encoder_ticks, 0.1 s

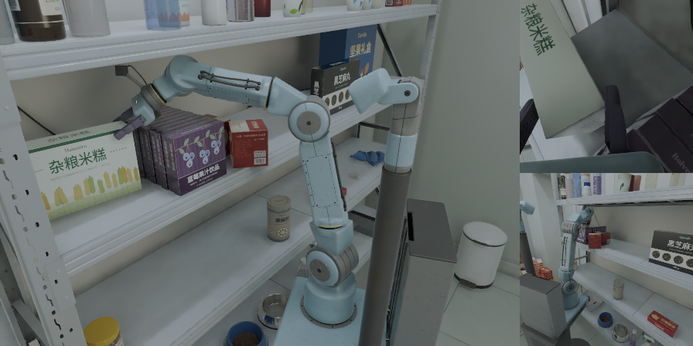R joints 25 7 35 74 -140 -56 -26, 589 124 589, 71 49 -51, 61 -79 9, 72. Torso joints 588. Base. Camera -17 860 869, 28 -86 -43, -95 -31 -2
2338,2131,2451,2887,460,1411,1753,72,588,0,0,2048

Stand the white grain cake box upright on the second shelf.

2319,2079,2437,2939,424,1446,1867,72,588,0,0,2048
